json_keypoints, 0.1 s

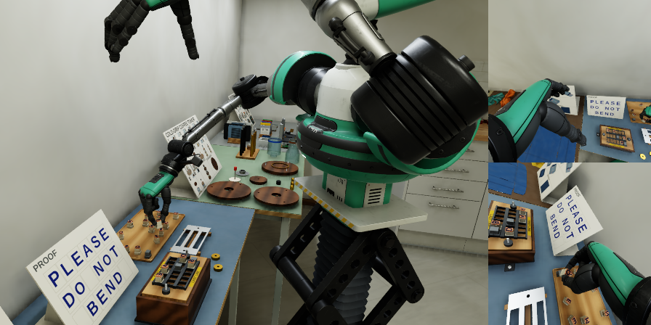R 410 -286 118, -3 15 -99, 90 43 3, 3, tips 15 33 124, 16 58 125, 6 44 63, -10 42 56, -22 42 51. L 453 83 595, 0 -35 -94, -100 0 0, 96, tips 15 12 123, 21 -106 124, 4 -106 125, -13 -107 122, -28 -104 102. Base. Camera 524 677 611, -34 -89 -31, -94 34 6
{"right": {"points": [414.4, -303.9, 236.3, 399.8, -290.8, 117.3, 420.7, -280.7, 118.1], "thumb": [15.2, 33.0, 123.5], "index": [15.8, 58.4, 124.7], "middle": [6.4, 44.1, 63.3], "ring": [-10.3, 41.7, 56.2], "little": [-21.8, 41.6, 51.3]}, "left": {"points": [453.9, 125.1, 707.9, 395.5, 83.4, 595.6, 511.5, 83.1, 595.2], "thumb": [15.1, 12.0, 123.1], "index": [21.1, -105.7, 124.2], "middle": [4.0, -106.2, 125.3], "ring": [-12.5, -106.9, 121.5], "little": [-28.1, -104.4, 102.2]}, "base": [0.0, 0.0, 0.000]}

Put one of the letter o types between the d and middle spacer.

{"right": {"points": [408.0, -274.7, 246.1, 393.8, -253.9, 128.4, 413.2, -248.8, 128.6], "thumb": [16.1, 42.2, 120.9], "index": [16.8, 49.6, 121.8], "middle": [6.4, 45.1, 62.6], "ring": [-10.3, 42.7, 55.6], "little": [-21.4, 41.6, 51.3]}, "left": {"points": [453.5, 125.4, 708.0, 395.1, 83.7, 595.7, 511.1, 83.4, 595.4]}, "base": [0.0, -0.1, 0.000]}
